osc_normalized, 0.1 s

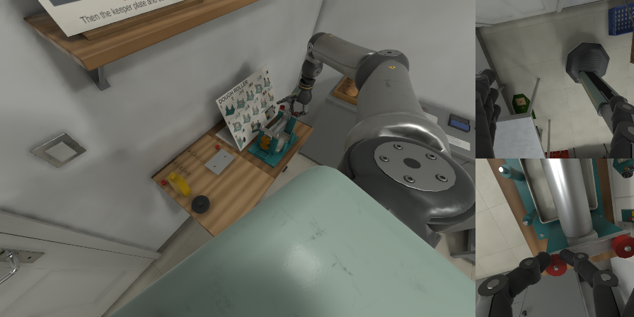R 479 -664 177, 0 0 -100, 100 2 0, 9, tips 0 -13 142, 23 104 128, 0 13 149, -23 103 128. L 293 473 576, 0 -2 -100, 0 -100 2, 126, tips 0 76 145, 23 -74 147, 0 -74 147, -23 -74 147. Base. Head -36 56. Camera 109 -36 767, 45 -33 -83, -59 -81 0

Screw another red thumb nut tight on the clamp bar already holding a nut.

[-0.001, -0.001, 0.002, 0.001, -0.009, -0.327, 0.90, 0.000, -0.036, 0.016, 0.000, 0.000, 0.000, 0.000, 0.000, 0.000, 0.000, 0.000, 0.000, 0.003, -0.005, 0.001, 0.000, 0.000, 0.000, -1.00, 0.000, 0.000, 0.000, 0.000, 0.000, 0.000, 0.000, 0.000, 0.000, 0.000, 0.000, 0.000, 0.003, -0.001, 0.000, 0.000, 0.000]
